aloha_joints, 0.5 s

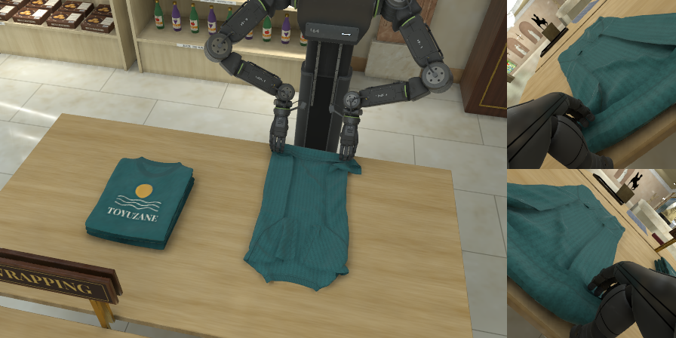R joints 62 41 -118 117 7 -70 107, 386 -126 838, -2 -1 -100, 100 3 -2, 52, tips 13 7 104, 18 72 105, 3 71 105, -11 72 102, -23 74 92. L joints 61 37 -118 117 7 -74 111, 379 108 835, -2 -1 -100, -100 -3 2, 52, tips 13 -7 105, 17 -72 105, 3 -71 105, -11 -71 103, -23 -73 92. Torso joints 834. Base. Camera 1723 15 2055, -69 -13 -71, -20 98 1
[1.067, 0.648, -2.059, 2.038, 0.130, -1.293, 1.943, 0.65, 0.013, -0.007, 0.105, 0.017, -0.072, 0.105, 0.003, -0.071, 0.105, -0.011, -0.071, 0.103, -0.023, -0.073, 0.092, 1.087, 0.714, -2.062, 2.046, 0.121, -1.215, 1.871, 0.64, 0.013, 0.007, 0.104, 0.018, 0.072, 0.105, 0.003, 0.071, 0.105, -0.011, 0.072, 0.102, -0.023, 0.074, 0.092, 0.834, 0.000, 0.000, 0.000]

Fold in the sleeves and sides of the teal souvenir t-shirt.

[1.134, 0.677, -2.051, 2.137, 0.234, -1.331, 1.913, 0.65, 0.013, -0.007, 0.105, 0.017, -0.072, 0.105, 0.004, -0.071, 0.105, -0.010, -0.071, 0.103, -0.023, -0.073, 0.092, 1.156, 0.748, -2.056, 2.145, 0.228, -1.250, 1.834, 0.64, 0.013, 0.006, 0.104, 0.018, 0.072, 0.106, 0.004, 0.072, 0.105, -0.011, 0.072, 0.102, -0.023, 0.073, 0.091, 0.835, 0.000, 0.000, 0.000]
